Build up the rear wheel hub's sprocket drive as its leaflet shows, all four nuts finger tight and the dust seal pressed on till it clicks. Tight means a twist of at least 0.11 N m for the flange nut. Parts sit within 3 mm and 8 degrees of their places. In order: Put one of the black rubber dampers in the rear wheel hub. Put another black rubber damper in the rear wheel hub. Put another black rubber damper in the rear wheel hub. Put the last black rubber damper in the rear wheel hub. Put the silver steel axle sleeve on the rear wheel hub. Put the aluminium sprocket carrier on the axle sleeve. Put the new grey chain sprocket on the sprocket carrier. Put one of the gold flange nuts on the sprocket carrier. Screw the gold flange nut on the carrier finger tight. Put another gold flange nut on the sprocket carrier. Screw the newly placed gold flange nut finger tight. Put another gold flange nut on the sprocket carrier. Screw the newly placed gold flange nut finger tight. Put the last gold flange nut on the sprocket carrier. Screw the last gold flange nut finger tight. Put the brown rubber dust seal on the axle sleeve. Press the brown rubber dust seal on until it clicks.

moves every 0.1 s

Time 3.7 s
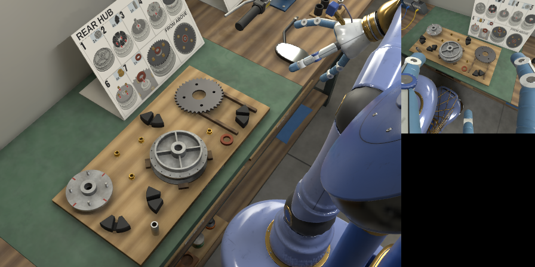C554 R560699451427567515549537579142t500418647i571541647m429541647e566654371

hold
R499499500501500499500t500506500i495497500m505497500
R498497501502501497500t500512500i490494500m510494500
R494502502506504490500t500511500i490494500m510494500
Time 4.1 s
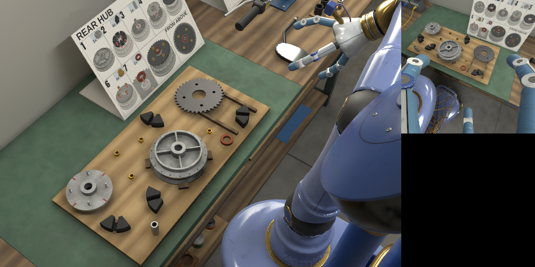C554 R560699451430569517552533579130t500427647i563536647m437536647e566654369

R490510505512507483500t500509499i491495499m509495499
R484519507517508477500t500506500i491495500m509495500
R479529511521510473500t500505500i490495500m510495500
R476535513521509474500t500506500i490494500m510494500
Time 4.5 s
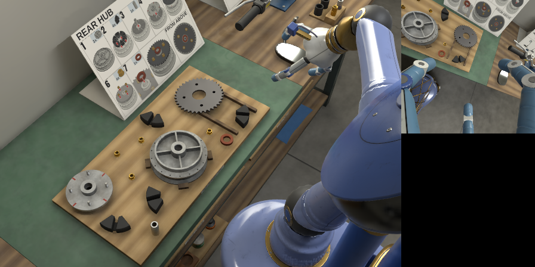C554 R553710456460581544566492575108t500435647i552530647m448530647e569658350

R476537514516507479500t500507500i490494500m510494500
R476539516510505483500t500508500i490494500m510494500
R476541516504503487500t500508500i490494500m510494500
R476541515497501490500t500508500i490494500m510494500
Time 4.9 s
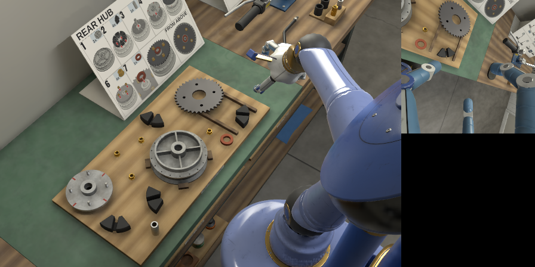C554 R544725463481582555565469569086t500443647i542524647m458524647e564657349

R477541516490500492500t500508500i490494500m510494500
R478541517484499493500t500509500i495498500m505498500
R478541518478498493500t500510500i495497500m505497500
R479538517474499493500t500512500
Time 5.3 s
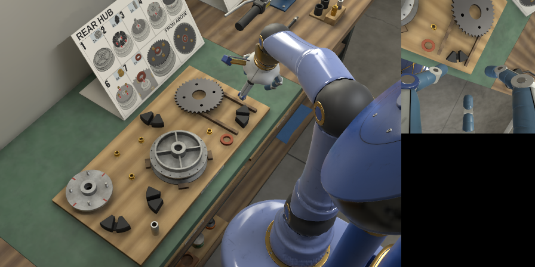C554 R534745470492596528561482577065t500456647i533519647m467519647e558654375

R481534515474499493500t500501499i497498499m503498499
R486527511479499494500t500509498i486492496m514492496
R492518507487499496500t500503500i499500500m501500500
R497509502494500499500
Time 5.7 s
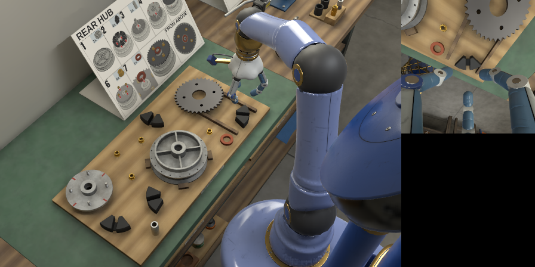C554 R528756474500600501559499581049t500463646i526515646m474515645e553660402

R499503500498500500500t500501501i506503502m494503502
hold
hold
hold
hold
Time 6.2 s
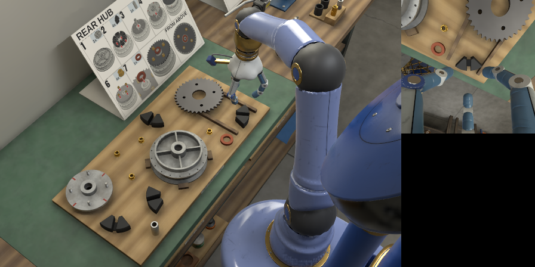C554 R528756474500600500559500581055t500464647i531517647m469517647e552660403

R501506501
R501513501
R501524500
R500533500
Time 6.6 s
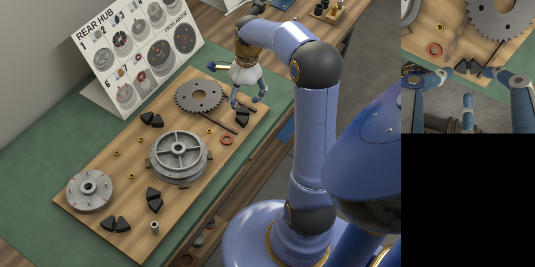C554 R529764474500600500559500581055t500464647i531517647m469517647e552661406

R500534500500501500500
R501530500
R501522500
R500515500
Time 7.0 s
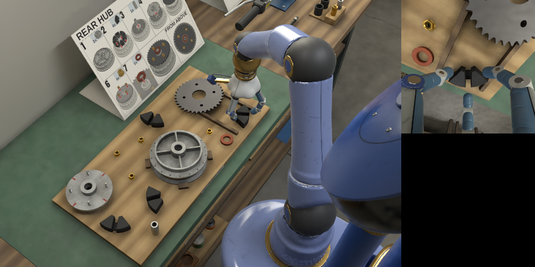C554 R529776474500600500560500580055t500464647i531517647m469517647e550665412

R500512500
R500510500
R500506500
hold
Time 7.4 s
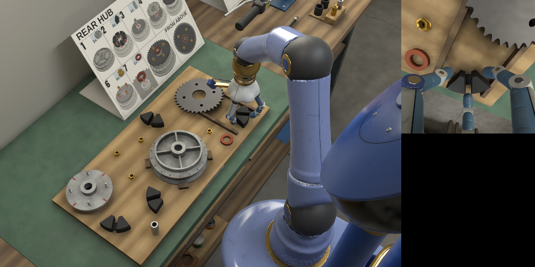C554 R529780474500600500560500580055t500464647i531517647m469517647e550666414

hold
R500500500t500503500i497499500m503499500
Rt500505500i495497500m505497500
Rt500505500
Rt500505500i495497500m505497500
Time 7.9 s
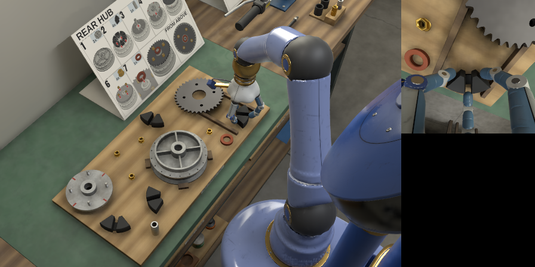C554 R529780474500600500560500580046t500469647i526515647m473515647e550666414

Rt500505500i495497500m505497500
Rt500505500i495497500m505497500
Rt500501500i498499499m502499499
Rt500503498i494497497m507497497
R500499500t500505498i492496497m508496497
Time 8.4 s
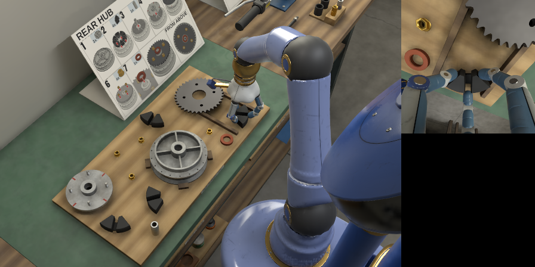C554 R529780474500600500560500580041t500472646i524514647m475514647e550666414

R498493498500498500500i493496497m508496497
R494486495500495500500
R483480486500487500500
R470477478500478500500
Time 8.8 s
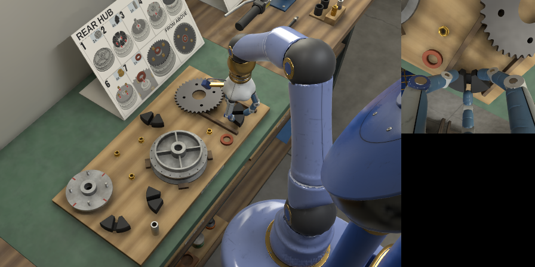C554 R523773470500600500547500588037t500474646i524512646m476513647e549664410

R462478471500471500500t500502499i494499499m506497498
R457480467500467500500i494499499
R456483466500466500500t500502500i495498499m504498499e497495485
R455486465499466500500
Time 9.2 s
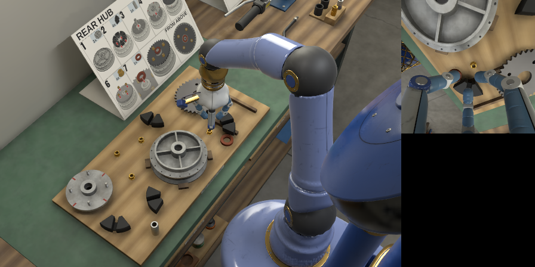C554 R505765455500600501499499600027t500477645i517510645m482510645e548660401

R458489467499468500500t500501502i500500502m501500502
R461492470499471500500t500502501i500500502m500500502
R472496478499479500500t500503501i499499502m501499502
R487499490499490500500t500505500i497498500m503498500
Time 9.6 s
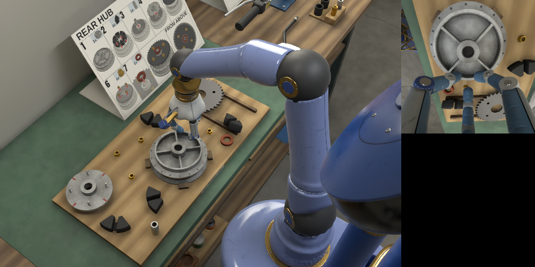C554 R490762444501600500462500592024t500480646i517510647m483510647e545660398

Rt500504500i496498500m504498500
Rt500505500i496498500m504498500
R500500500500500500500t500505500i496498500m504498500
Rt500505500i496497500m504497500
